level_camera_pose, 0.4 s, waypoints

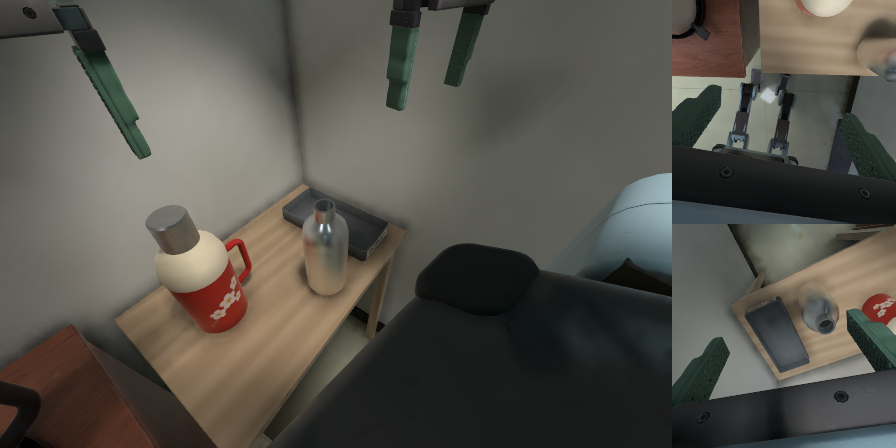R 110 97 339, 0 100 0, -74 0 -68, 110. L -206 98 157, 0 100 0, 73 0 68, 110. Base. Camera 567, 0 69 72, 100 0 0
R528524335500600500426500432110 L449525289500600500573500568110 B500500500

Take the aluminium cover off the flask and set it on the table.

R528525335500600500426500432110 L449525290500600500573500568110 B509478494
